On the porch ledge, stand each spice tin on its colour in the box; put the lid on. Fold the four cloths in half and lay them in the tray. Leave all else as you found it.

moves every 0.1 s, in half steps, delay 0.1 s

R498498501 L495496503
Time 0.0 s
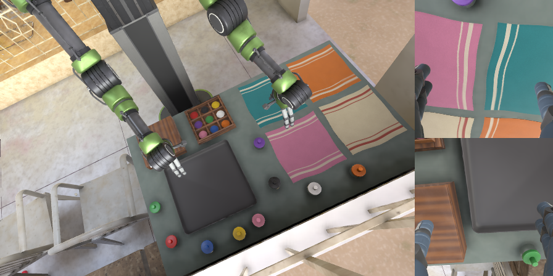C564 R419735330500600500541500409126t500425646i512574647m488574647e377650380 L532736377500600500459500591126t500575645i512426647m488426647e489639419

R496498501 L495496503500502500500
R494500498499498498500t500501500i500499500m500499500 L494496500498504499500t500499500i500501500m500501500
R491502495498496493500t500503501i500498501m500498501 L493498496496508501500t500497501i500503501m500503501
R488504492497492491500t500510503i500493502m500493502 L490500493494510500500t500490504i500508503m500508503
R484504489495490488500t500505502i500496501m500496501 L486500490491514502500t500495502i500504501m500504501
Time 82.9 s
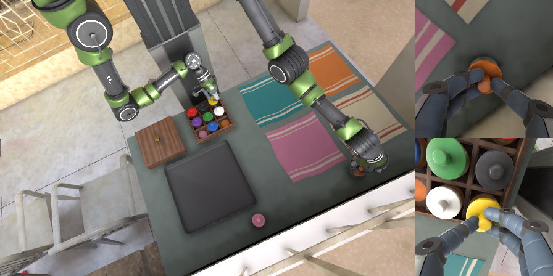C564 R457750411500600500433500575004t500487645i512509646m488508646e372695379 L604756316501600500590499456009t500516646i512492647m488490647e535672387

R499514502 Li500506497m500508497
R498516501 Lt500491496i500507497
R498514501 Lm500509496
R498510501
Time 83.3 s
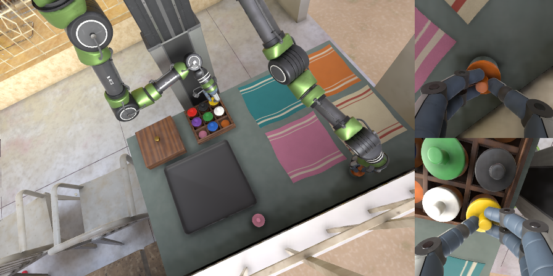C564 R457753412500600500434500575004t500487645i512509646m488508646e372695379 L604756316501600500590499456005t500512645i512492646m488490647e535672387

R498506501
Lt500491496
Lm500509496
Lt500490496i500507497m500510496
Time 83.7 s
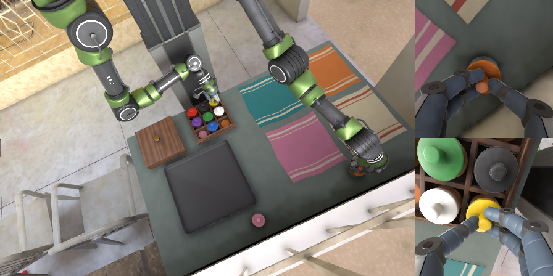C564 R457754412500600500433500575004t500487645i512509646m488508646e372695379 L604756316501600500590499456005t500512645i512492646m488490647e535672387

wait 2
Rt500506498i500494497m500495498 Li500508497
Rt500502499i500498499m500499499 Lt500489496m500511496
Rt500499500i500501500m500501500
Rt500498500i500502500m500502500
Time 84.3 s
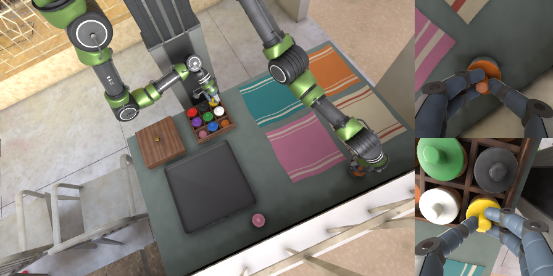C564 R457754412500600500433500575006t500486645i512509646m488509646e372695379 L604756316501600500590499456004t500512645i512492646m488490647e535672387

Rt500497500i500504500m500503500 Lm500511495
Rt500496500i500505500m500506500 Lt500488495i500508496
R500500500t500489500i500513500m500515500 Lm500512495
Rt500493500i500511500m500513500
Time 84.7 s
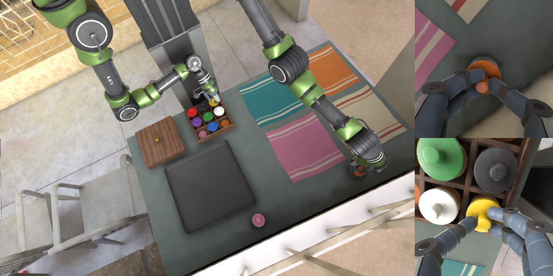C564 R457754412500600500433500575014t500482646i512514646m488513646e372695379 L604756316501600500590499456004t500512645i512493646m488490647e535672387

Ri500507500m500508500
R498500501t500499500
R498498501
R498490501
R498480501
